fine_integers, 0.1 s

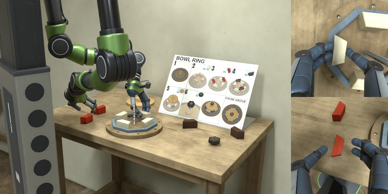R 171 134 74, 54 41 -74, 64 -76 4, 51, tips 0 -35 145, 12 33 146, -12 33 146. L 388 0 51, 17 -30 -94, -93 -37 -4, 21, tips 0 20 145, 12 -19 146, -12 -19 146. Base. Camera -436 -1231 600, 54 79 -31, 83 -56 0
17091,13440,7355,-25751,-9639,-10186,5085,0,-3462,14532,1152,3331,14607,-1151,3335,14615,38780,-14,5076,24324,-16586,4684,2123,0,1952,14493,1152,-1882,14596,-1151,-1879,14594,0,0,0

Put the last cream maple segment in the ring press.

18059,14231,5130,-25820,-9521,-10197,5125,0,-3441,14538,1152,3351,14605,-1151,3355,14614,38786,13,5010,24333,-16582,4664,2100,0,2052,14493,1152,-1982,14596,-1151,-1979,14594,2,12,2
